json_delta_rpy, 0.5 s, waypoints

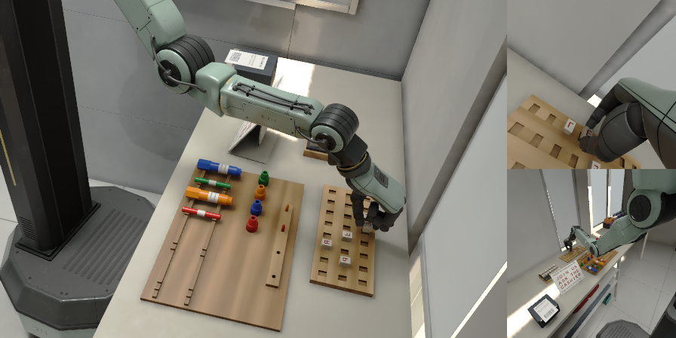R 820 -88 45, 0 0 -100, 99 13 0, 5, tips 19 39 149, 21 73 150, 8 52 83, -13 48 73. Base. Camera 767 -869 805, -20 72 -67, 93 36 11

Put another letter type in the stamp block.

{"arm": {"position": {"x": -30.8, "y": 55.7, "z": 38.8}, "rotation": {"roll": 0.0, "pitch": 0.2, "yaw": 16.4}, "grip": 0.00, "thumb": {"thumb_x": 1.2, "thumb_y": 12.5, "thumb_z": -3.1}, "index": {"index_x": 1.6, "index_y": -11.1, "index_z": -3.6}, "middle": {"middle_x": 0.0, "middle_y": 0.1, "middle_z": -5.8}, "ring": {"ring_x": 0.0, "ring_y": 1.7, "ring_z": -4.6}}}
